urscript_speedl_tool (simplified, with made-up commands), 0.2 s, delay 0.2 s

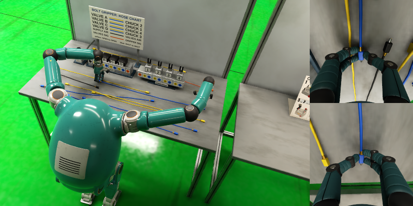R 440 1264 1178, 6 100 -1, 27 -1 96, 6, tips 0 -12 145, 12 10 146, -12 11 147. L -311 1274 1402, -6 100 3, -33 1 -95, 7, tips 0 11 143, 12 -13 145, -12 -12 145. Base. Camera 1293, 6 73 69, 100 -8 0

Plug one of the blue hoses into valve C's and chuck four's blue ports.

right: speedl(in_tool([0.013, 0.010, -0.160, -0.05, 0.01, -0.68]), a=5)
right: rq_move(255)
right: set_thumb([0.000, 0.000, 0.000])
right: set_index([0.000, 0.000, 0.000])
right: set_middle([0.000, 0.000, 0.000])
left: speedl(in_tool([-0.002, -0.008, -0.104, 0.04, 0.01, 0.67]), a=5)
left: rq_move(255)
left: set_thumb([0.000, 0.010, 0.005])
left: set_index([0.000, -0.007, 0.003])
left: set_middle([0.000, -0.007, 0.002])
set_base([0.000, 0.000, 0.00])
